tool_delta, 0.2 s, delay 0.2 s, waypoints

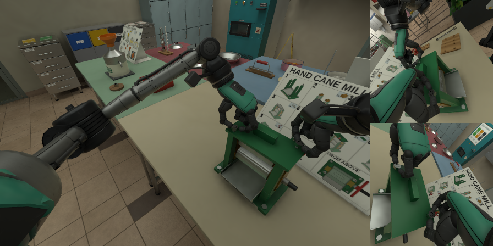R 269 314 269, 1 100 -2, 5 2 100, 9, tips 18 31 107, 18 63 109, 6 46 63, -10 43 56, -22 42 51. L 127 313 342, 0 100 0, -84 0 54, 9, tips 19 -31 107, 18 -64 109, 6 -45 63, -10 -42 56, -22 -42 51. Base. Head 26 33. Camera 1307, -3 64 77, 100 5 0

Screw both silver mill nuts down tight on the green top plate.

R502502500499500398505t500496499i499505499m500499508r500498507l501498506 L504502500499500396505t499505499i500497499m500502509r501502506l500502504 B500500501 E497501
